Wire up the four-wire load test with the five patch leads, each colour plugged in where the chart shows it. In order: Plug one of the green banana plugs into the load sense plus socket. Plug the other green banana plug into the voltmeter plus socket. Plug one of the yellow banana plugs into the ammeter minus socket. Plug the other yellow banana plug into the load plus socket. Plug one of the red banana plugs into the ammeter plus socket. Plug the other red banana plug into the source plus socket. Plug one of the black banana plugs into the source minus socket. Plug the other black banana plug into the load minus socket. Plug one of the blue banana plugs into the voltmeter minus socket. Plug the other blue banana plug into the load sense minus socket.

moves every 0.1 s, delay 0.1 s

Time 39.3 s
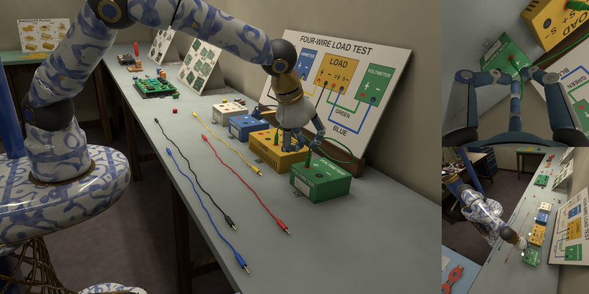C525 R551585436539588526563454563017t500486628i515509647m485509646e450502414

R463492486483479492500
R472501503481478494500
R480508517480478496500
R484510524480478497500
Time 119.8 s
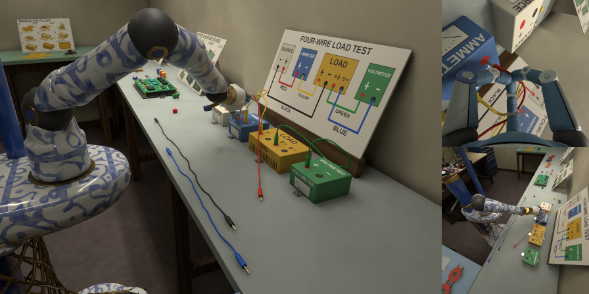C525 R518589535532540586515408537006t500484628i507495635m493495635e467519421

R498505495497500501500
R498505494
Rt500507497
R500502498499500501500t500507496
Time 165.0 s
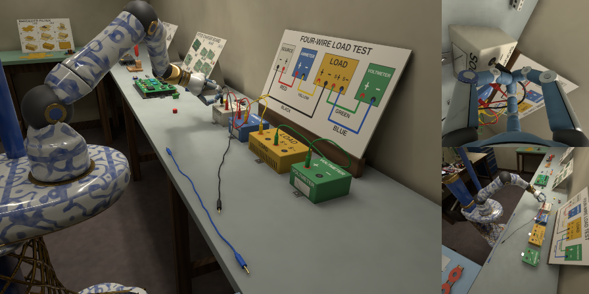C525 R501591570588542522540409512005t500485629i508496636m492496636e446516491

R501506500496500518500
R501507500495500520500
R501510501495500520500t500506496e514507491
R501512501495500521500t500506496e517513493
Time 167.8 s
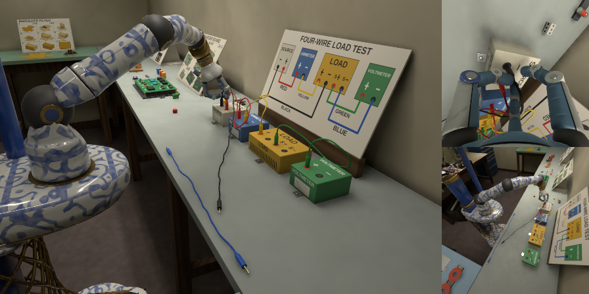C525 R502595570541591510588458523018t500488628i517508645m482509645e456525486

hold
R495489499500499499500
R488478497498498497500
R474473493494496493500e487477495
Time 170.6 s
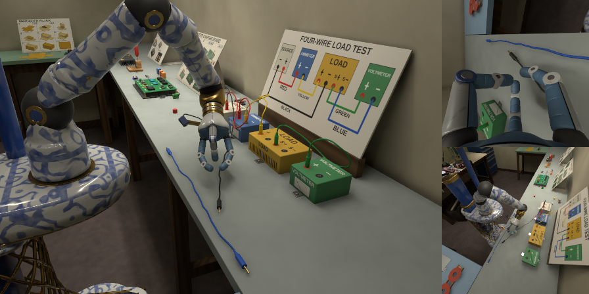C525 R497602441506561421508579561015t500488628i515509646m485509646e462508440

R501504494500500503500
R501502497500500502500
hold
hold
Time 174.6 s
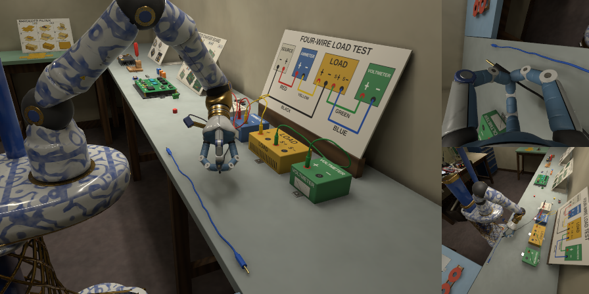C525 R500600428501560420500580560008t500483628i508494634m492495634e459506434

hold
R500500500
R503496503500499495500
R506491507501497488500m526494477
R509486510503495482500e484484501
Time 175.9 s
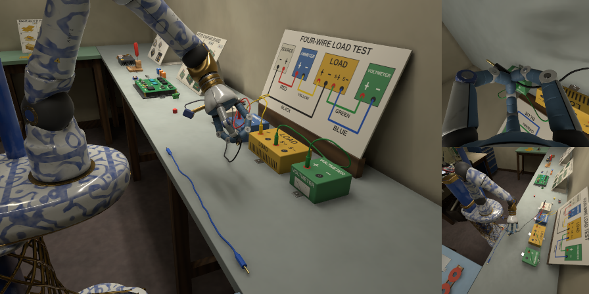C525 R514583442547577457527534590007t500484628i508495634m492495635e431486431

R521483535532502502500
R523487543532503505500
R524491549532504507500
R525498550532505505500
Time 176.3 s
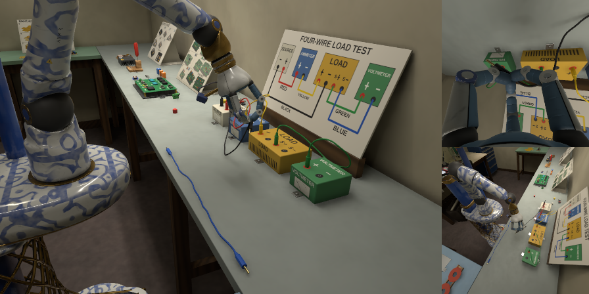C525 R522576457545589494530492595007t500484628i508495634m492495635e430486424

R525505548533504502500
R519508537532502497500
R514507525532500493500
R509507518532499491500
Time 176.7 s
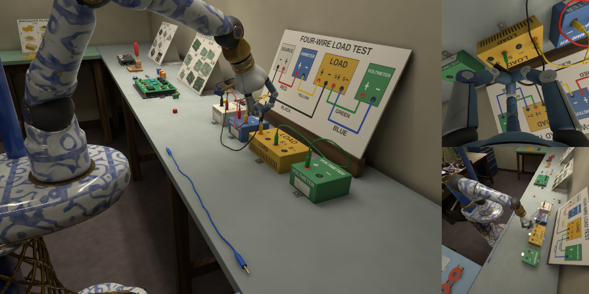C525 R532576477543585532536452580007t500484628i508495634m492495635e442495414

R508508515531498492500
R508511514528497494500
R509514513524497495500
R507517512517497497500
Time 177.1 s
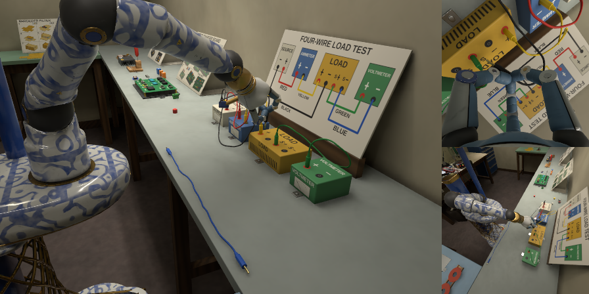C525 R536578485550559564527420553007t500484628i508495634m492495635e448511395

R505517510509498499500
R503513506
R502507503
R501503501501500500500
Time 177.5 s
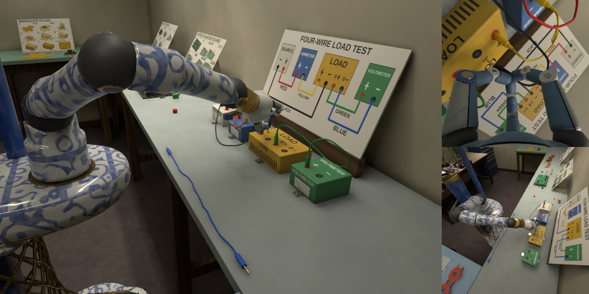C525 R539584490550546573524411540007t500484628i508495634m492495635e455527388

hold
R500501500
hold
hold
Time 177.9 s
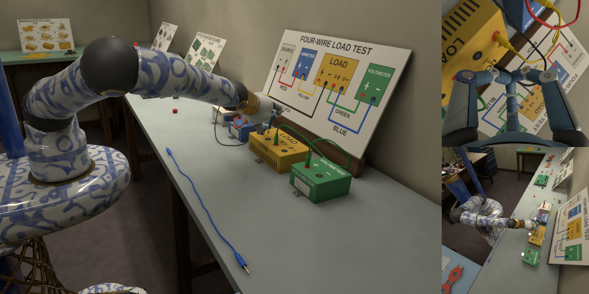C525 R539585490550546574524411539007t500484628i508495634m492495635e455528388

hold
R500504498
R501508496
R501508497
R500505499
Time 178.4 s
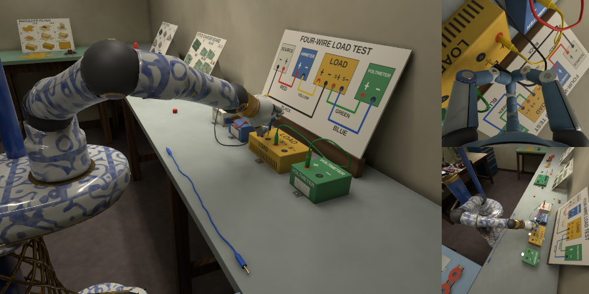C525 R539587489550546574524411539007t500484628i508495634m492495635e455529387

R499504500
R499504500
R499504498499500501500
R498505496
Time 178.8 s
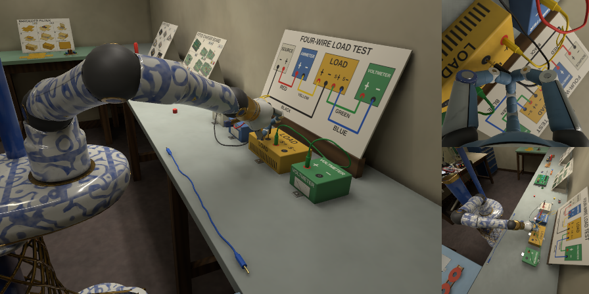C525 R539589489550546574524411539007t500484628i508495634m492495635e456531387

R497505495498500501500
R497505495498500502500t500506496
hold
R499503499
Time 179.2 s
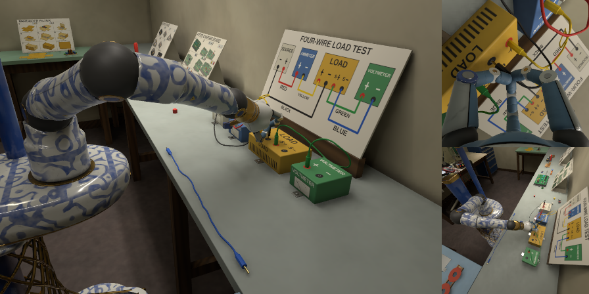C525 R538590487549547573525412540006t500485628i508496635m492496635e455530387

R500502500i474494477
hold
hold
hold
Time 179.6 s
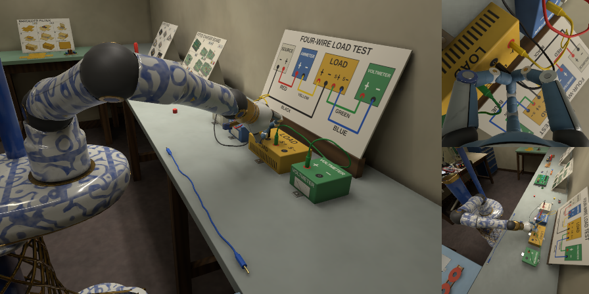C525 R538591487549548573526412541006t500485628i508496635m492496635e455530387

hold
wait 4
R500502500494500503500
R500504500489500507500
R501506501486500509500
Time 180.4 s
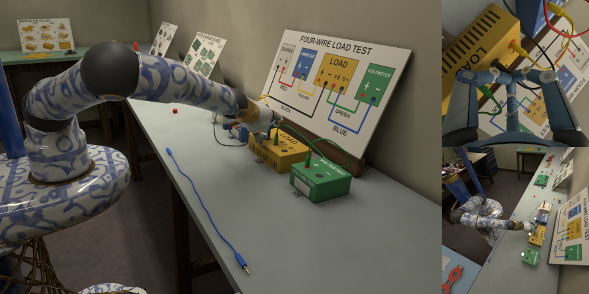C525 R538591487548551571527414543006t500485628i508496635m492496635e455528389

R501508501485500510500t500506497e505476530
R501510501484500511500
R501512501484500511500
R501515502484500511500
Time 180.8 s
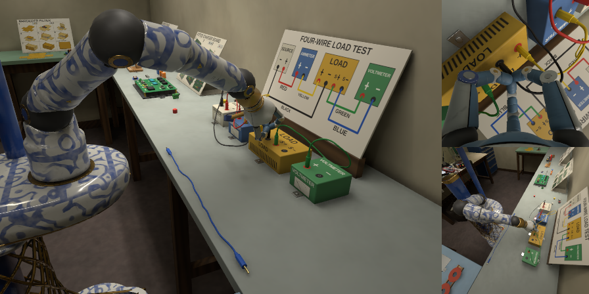C525 R538593487540570559538429559005t500486628i508497635m492497635e457517400

R501514502484500511500
R502517502484500511500
R502519502486500510500
R501519501491500507500m527492478
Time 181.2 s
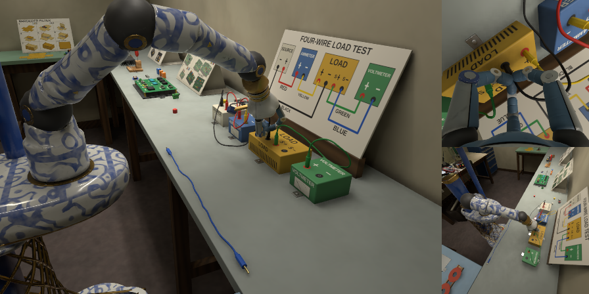C525 R538595487529586542546449573004t500487627i508498634m492497634e461513414

R501518501496500503500
R500513501
R500506501
R500501501
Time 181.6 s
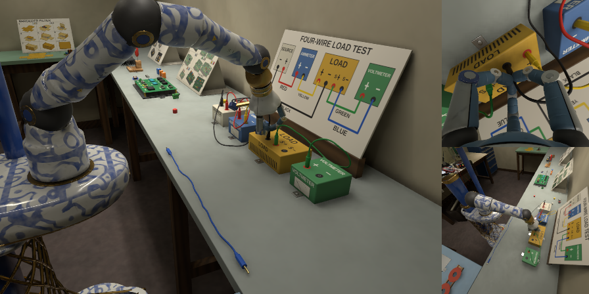C525 R538595487525590535549457576005t500487627i508498634m492498634e462512418

R500497501
R500497500
R500498500
Rm527493476
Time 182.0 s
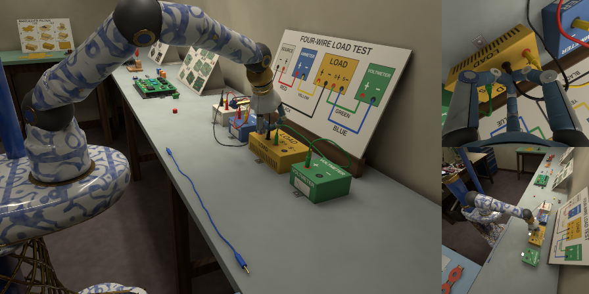C525 R538594488524591535549458576005t500486628i508496635m492496635e462512419

hold
Rt500500499i490498495m510498495
Rt500501500i510507506m490507506
Rt500501500i511509507m490509507
Ri510510507m490511507
Rt500499500i510510506m490510506
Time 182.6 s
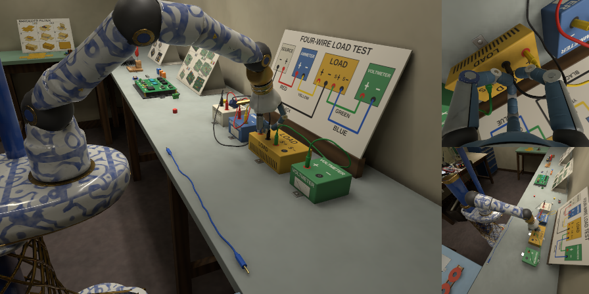C525 R538594487524591535549458576013t500487628i516502640m485502641e462512418

Rt500499500i502505504m498505504
Ri498502502m501501502
Ri496500501m505500501
Ri496501501m504500501
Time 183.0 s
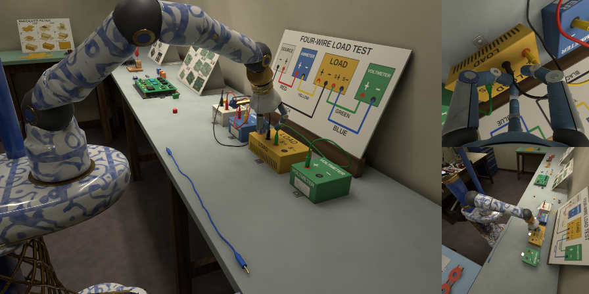C525 R538594487524591535549458576020t500486628i519507645m481508645e462512419

hold
Ri498501501m502500501
hold
hold
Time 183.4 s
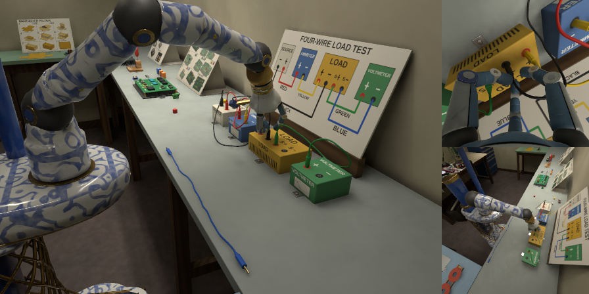C525 R538594487524591535549458576017t500486628i516508646m484508647e462512419

hold
hold
R498489496500500499500
R494479491500499498500
R485475480499498494500
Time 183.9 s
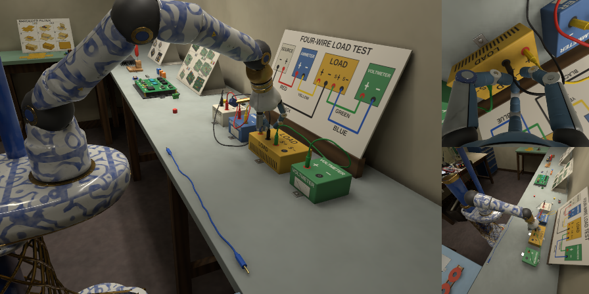C525 R538593487524591535549457576016t500486628i516508646m485508647e461511418

R478477469497496490500
R472479457492493489500
R469484451487491490500e451470485
R472495446482490491500e455474493
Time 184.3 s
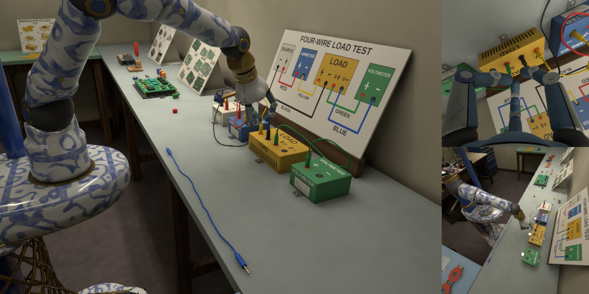C525 R528582472535589530536458583016t500486628i515508646m485508647e445499411

R476505443478489492500e462479502
R480512442476488494500e471484506
R482515441474487497500
R483515441474487499500
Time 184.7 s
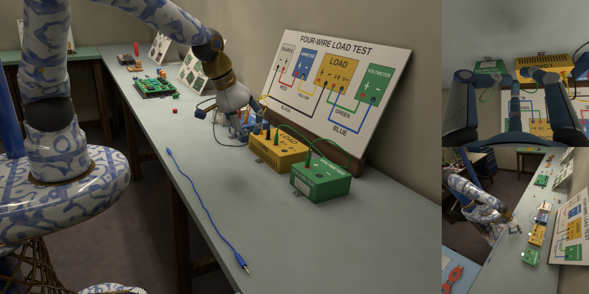C525 R518584447542590508517483597016t500486628i515508646m485508647e428489411

R483515441474487501500
R483516440473488503500
R484516440472488505500
R485515444471489507500e507502501
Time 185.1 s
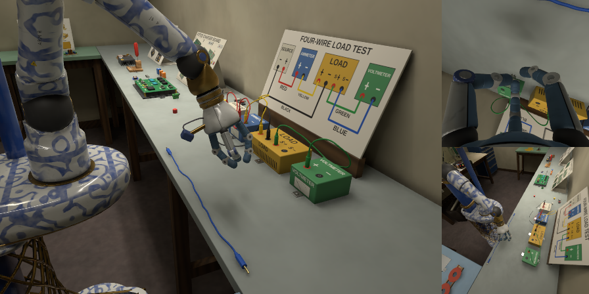C525 R511591421541589482498521598016t500486628i515508646m485508647e423486415

R485515447471491509500
R487516453470494508500
R489518460469496507500
R492517469472498505500
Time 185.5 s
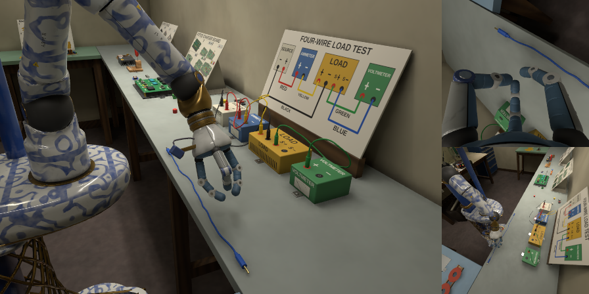C525 R504598399535580451482557580016t500486628i515508646m485508647e427488414

R495515476477499504500
R497512484482500503500
R498508490487500502500
R499505494492500502500
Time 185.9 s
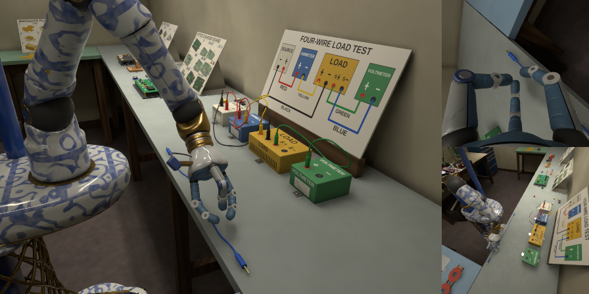C525 R502604389532564430477577560016t500486628i515508646m485508647e440495412

hold
R500501499498500500500
hold
hold
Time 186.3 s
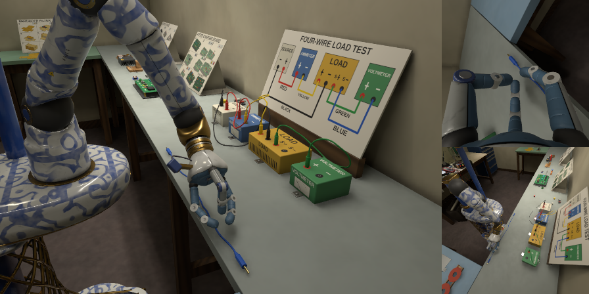C525 R501604388531560427476580555016t500486628i515508646m485508647e444498412

R505504492e502505492
R510508484e505509487
R513511479e506511486
R513512478
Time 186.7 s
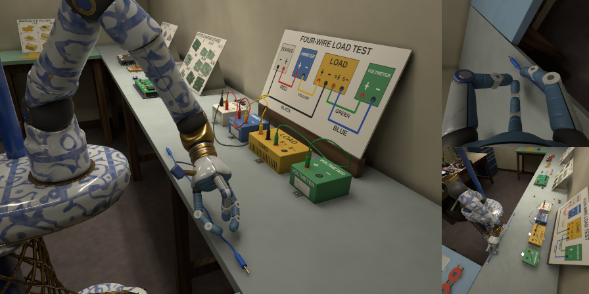C525 R504606384531560426476580555016t500486628i515508646m485508647e445500409

R511515482500499500500
R508517487
R504515493
R501512497
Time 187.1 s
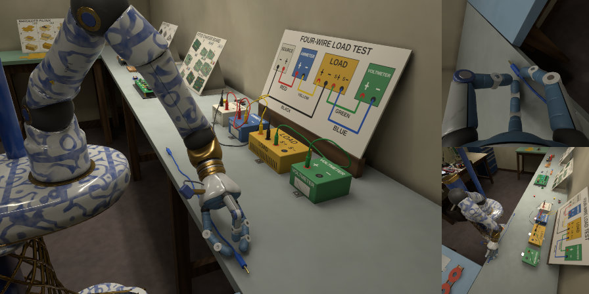C525 R508613376532560427476580555016t500486628i515508646m485508647e449506404

hold
Ri500503501m500505500
Ri500507502m500509501
Ri500510503m499512502
R500503500t500489507i491500492m510499490
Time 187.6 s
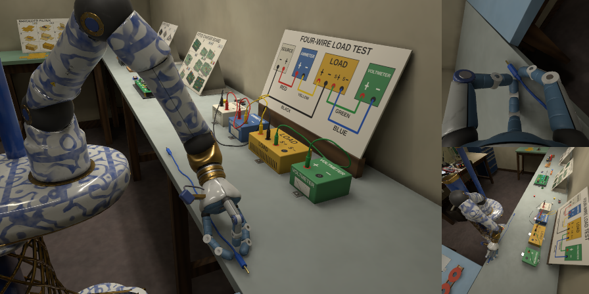C525 R509615376532560427476580555014t500486628i515505646m485505645e451508403

R500505500t500480508i489496487m512496487
R501506500t500482506
Rt500490501
Rm505500496
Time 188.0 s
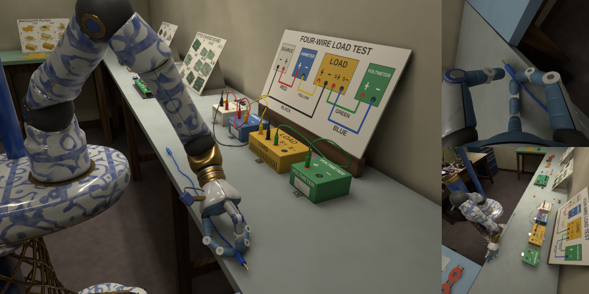C525 R509616376532560427476580555016t500470635i509502637m491502636e451508403

R500500500t500500499
R500498500t500501498
R500495500t500503498
R500492500t500504499
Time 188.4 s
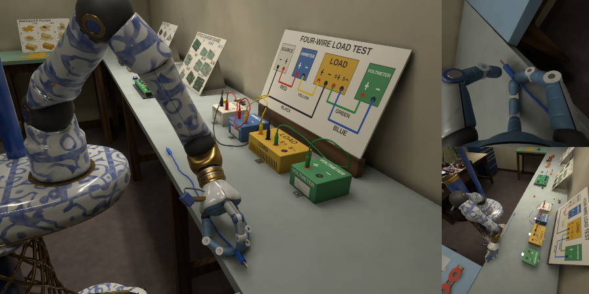C525 R509616376532560427476580555018t500467634i509502636m491502635e451508403

R500489501m505500497
R501488501t500502500
R501488502
R502487503e493493502
